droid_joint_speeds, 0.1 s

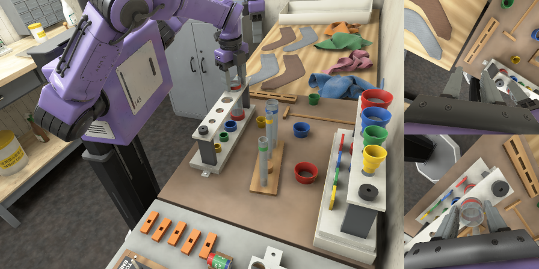R joints 141 -14 60 88 -9 -75 130, 365 138 155, 0 0 -100, 62 79 0, 51. L joints 127 74 77 116 -21 -135 -73, 410 317 236, 0 1 -100, 22 -98 -1, 37. Torso joints 720. Base. Camera 579 -599 583, -35 70 -63, 93 32 -16

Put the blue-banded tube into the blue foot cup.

[0.17, 0.13, 0.09, -0.15, 0.27, -0.40, 0.01, 0.46, 0.01, 0.00, 0.00, 0.01, 0.01, 0.00, 0.01, 0.60, 0.000, 0.000, 0.000, 0.00]
